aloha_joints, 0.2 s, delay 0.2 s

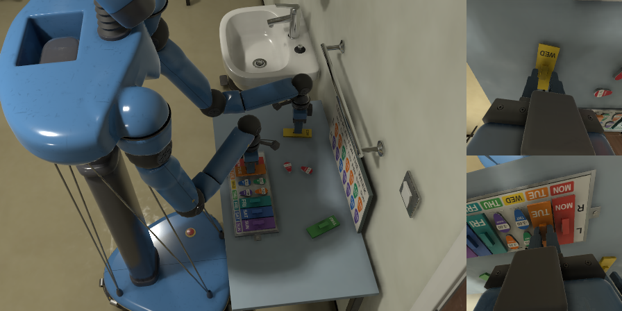R joints -47 8 98 0 -106 -133, 355 79 40, 0 0 -100, 0 100 0, 13. L joints 4 21 80 0 -101 -13, 561 250 39, 0 -1 -100, -16 -99 1, 26. Torso joints 659. Base. Camera 243 -975 1440, 3 62 -78, 99 -10 -4
[0.073, 0.362, 1.404, 0.006, -1.767, -0.235, 0.28, -0.820, 0.141, 1.718, -0.002, -1.859, -2.318, 0.14, 0.659, 0.000, 0.000, 0.000]

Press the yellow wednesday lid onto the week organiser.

[0.071, 0.362, 1.377, 0.006, -1.741, -0.243, 0.28, -0.819, 0.136, 1.680, -0.002, -1.815, -2.319, 0.08, 0.659, 0.000, 0.000, 0.000]
